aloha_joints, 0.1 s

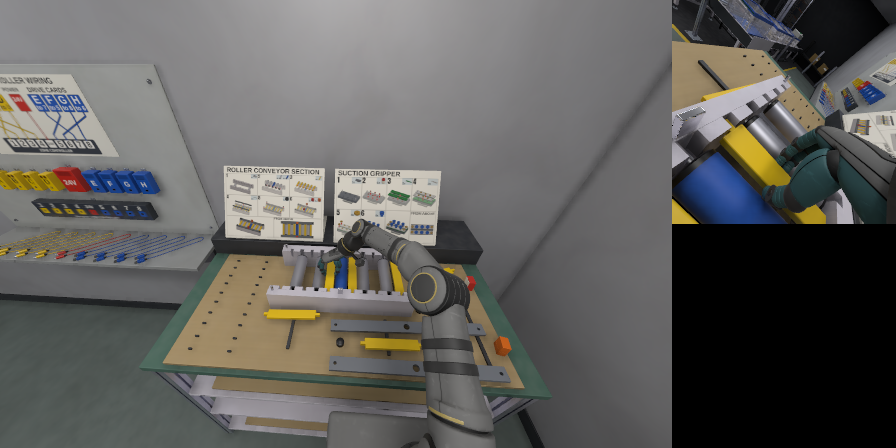R joints 8 61 40 60 3 58 -80, 566 217 89, 0 1 -100, 0 100 1, 25, tips 13 20 105, 18 58 106, 4 59 105. Torso joints 578. Base. Camera 27 164 714, 80 5 -60, 6 -100 0
[0.147, 1.065, 0.702, 1.040, 0.046, 1.012, -1.394, 0.31, 0.013, 0.020, 0.105, 0.018, 0.058, 0.106, 0.004, 0.059, 0.105, 0.578, 0.000, 0.000, 0.000]

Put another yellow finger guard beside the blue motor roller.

[0.147, 1.064, 0.702, 1.036, 0.046, 1.017, -1.394, 0.33, 0.013, 0.019, 0.105, 0.018, 0.059, 0.106, 0.004, 0.059, 0.105, 0.578, 0.000, 0.000, 0.000]
